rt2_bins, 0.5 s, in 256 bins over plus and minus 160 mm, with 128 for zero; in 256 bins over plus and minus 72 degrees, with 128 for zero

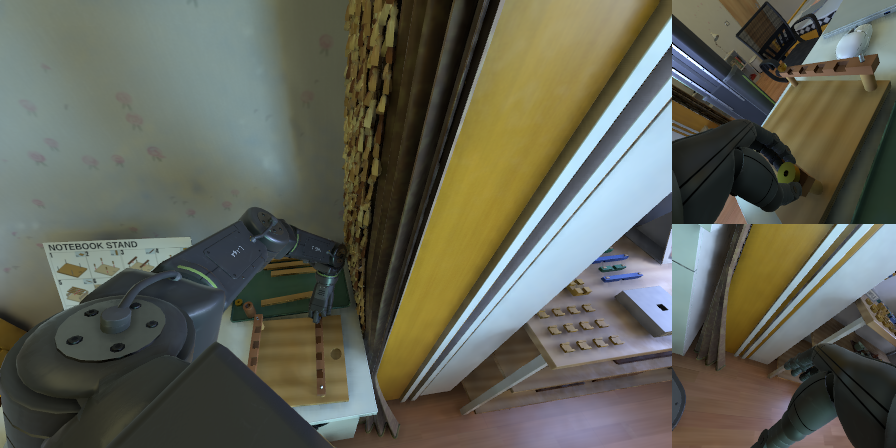R 223 -261 733, -9 -3 -100, 95 29 -10, 81, tips 13 -10 103, 18 89 104, 3 90 105, -11 90 102, -24 88 86. L 401 314 840, 1 0 -100, 95 31 0, 17, tips 12 -24 104, 20 -52 105, 5 -54 105, -8 -36 47, -18 -35 43. Base. Head 35 45. Camera 120 47 1595, 58 41 -70, 58 -81 0

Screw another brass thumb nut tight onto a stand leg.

0 128 128 128 128 128 128 0 128 128 128 128 128 128 128 128 128 128 128 128 128 128 128 128 128 128 128 128 126 250 129 130 129 128 128 128 128 127 129 128 128 128 128 128 128 128 128 128 128 128
